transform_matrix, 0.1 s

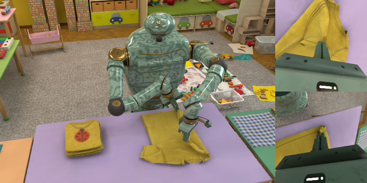R 320 69 777, -1 45 -89, 0 89 45, 2. L 612 3 816, -5 -3 -100, 62 -78 -1, 3. Base. Camera 1423 -425 1683, -81 19 -55, 23 97 -1
right matrix: -1.000 0.001 -0.012 0.320 -0.004 0.891 0.453 0.069 0.012 0.453 -0.891 0.777; gripper: 0.002
left matrix: 0.780 0.624 -0.051 0.612 0.623 -0.781 -0.031 0.003 -0.059 -0.007 -0.998 0.816; gripper: 0.003
base: 0.000 0.000 0.000

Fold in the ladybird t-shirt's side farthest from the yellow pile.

right matrix: -1.000 0.001 -0.011 0.321 -0.005 0.858 0.514 0.064 0.010 0.514 -0.857 0.772; gripper: 0.000
left matrix: 0.693 0.721 -0.022 0.612 0.721 -0.693 -0.019 -0.011 -0.029 -0.002 -1.000 0.797; gripper: 0.000
